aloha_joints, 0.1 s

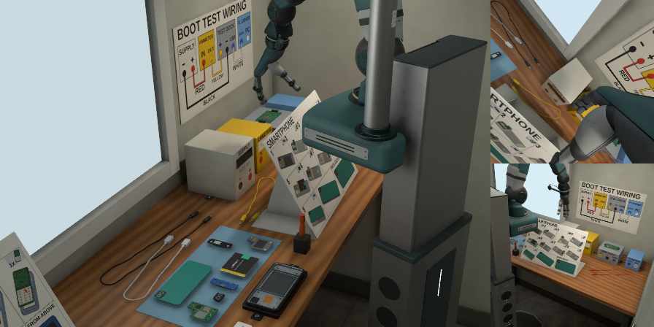R joints 0 8 137 22 -25, 392 -3 1141, -36 -25 -90, 84 33 -43, 96, tips 16 -12 123, 21 105 124, 4 104 126. Torso joints 835. Base. Camera -763 1199 1755, 66 -61 -45, -69 -72 -4
[0.007, 0.144, 2.392, 0.391, -0.440, 1.00, 0.016, -0.012, 0.123, 0.021, 0.105, 0.124, 0.004, 0.104, 0.126, 0.835, 0.000, 0.000, 0.000]

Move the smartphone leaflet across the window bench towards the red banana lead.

[0.007, 0.153, 2.396, 0.387, -0.440, 0.90, 0.015, -0.001, 0.124, 0.021, 0.094, 0.125, 0.004, 0.094, 0.126, 0.835, 0.000, 0.000, 0.000]
